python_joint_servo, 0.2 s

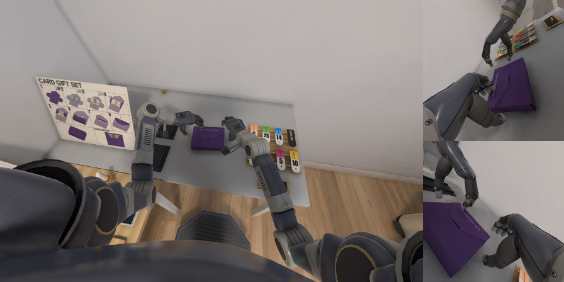R joints 10 12 -36 92 14 -39 -8, 540 13 58, 37 22 -90, 77 47 43, 60, tips 16 10 124, 21 85 125, 4 85 125, -12 85 121, -27 87 109. L joints 28 24 -16 80 55 -85 -69, 521 175 53, 13 -22 -97, -48 84 -25, 60, tips 15 -10 125, 21 -85 126, 4 -84 125, -12 -85 122, -28 -87 109. Torso joints 556. Base. Head 10 57. Camera 102 13 644, 53 9 -84, 17 -98 0
right.servo_j([0.182, 0.204, -0.626, 1.600, 0.241, -0.672, -0.135])
right.gripper.move(0.060)
right.move_thumb(0.016, 0.010, 0.124)
right.move_index(0.021, 0.085, 0.125)
right.move_middle(0.004, 0.085, 0.125)
right.move_ring(-0.012, 0.085, 0.121)
right.move_little(-0.027, 0.087, 0.109)
left.servo_j([0.493, 0.425, -0.276, 1.402, 0.966, -1.489, -1.198])
left.gripper.move(0.060)
left.move_thumb(0.015, -0.010, 0.125)
left.move_index(0.021, -0.085, 0.126)
left.move_middle(0.004, -0.084, 0.125)
left.move_ring(-0.012, -0.085, 0.122)
left.move_little(-0.028, -0.087, 0.109)
torso.move(0.556)
base.move(0.000, 0.000, 0.000)
head.move(0.175, 0.996)

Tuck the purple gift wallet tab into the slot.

right.servo_j([0.182, 0.206, -0.626, 1.598, 0.242, -0.672, -0.135])
right.gripper.move(0.061)
right.move_thumb(0.016, 0.009, 0.124)
right.move_middle(0.004, 0.084, 0.125)
left.servo_j([0.494, 0.426, -0.276, 1.401, 0.966, -1.491, -1.197])
left.gripper.move(0.061)
left.move_thumb(0.015, -0.009, 0.125)
left.move_index(0.021, -0.084, 0.126)
left.move_middle(0.005, -0.084, 0.125)
left.move_ring(-0.012, -0.086, 0.122)
left.move_little(-0.027, -0.087, 0.109)
